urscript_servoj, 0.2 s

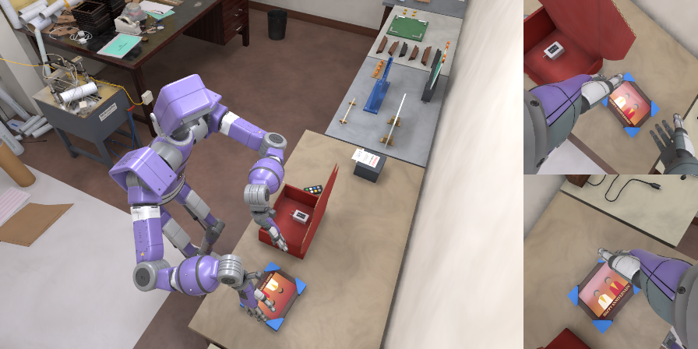R joints 61 47 -19 100 56 -95 114, 558 -279 121, 29 69 -66, 22 -72 -66, 39, tips 69 87 87, 33 137 104, 6 147 110, -22 139 104. L joints 104 2 -74 88 62 -89 153, 505 -180 177, 5 -74 -67, -43 -62 65, 40, tips 69 -88 86, 33 -137 103, 6 -147 109, -22 -139 104. Torso joints 439. Base. Camera 728 -686 1269, -27 58 -77, 90 43 1
servoj([1.0695, 0.8257, -0.3235, 1.7517, 0.9761, -1.6631, 1.9864]) # right
rq_move(150) # right
set_thumb([0.069, 0.087, 0.087]) # right
set_index([0.033, 0.137, 0.104]) # right
set_middle([0.006, 0.147, 0.110]) # right
set_ring([-0.022, 0.139, 0.104]) # right
servoj([1.8154, 0.0411, -1.2882, 1.5321, 1.0899, -1.5609, 2.6684]) # left
rq_move(149) # left
set_thumb([0.069, -0.088, 0.086]) # left
set_index([0.033, -0.137, 0.103]) # left
set_middle([0.006, -0.147, 0.109]) # left
set_ring([-0.022, -0.139, 0.104]) # left
set_torso([0.439])
set_base([0.000, 0.000, 0.0000])

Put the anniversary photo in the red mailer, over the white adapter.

servoj([1.0683, 0.8256, -0.3229, 1.7511, 0.9770, -1.6618, 1.9854]) # right
set_thumb([0.069, 0.087, 0.086]) # right
set_index([0.033, 0.140, 0.100]) # right
set_middle([0.006, 0.150, 0.105]) # right
set_ring([-0.022, 0.138, 0.104]) # right
servoj([1.8287, -0.0420, -1.3706, 1.2810, 1.1038, -1.4026, 2.5601]) # left
set_thumb([0.069, -0.088, 0.087]) # left
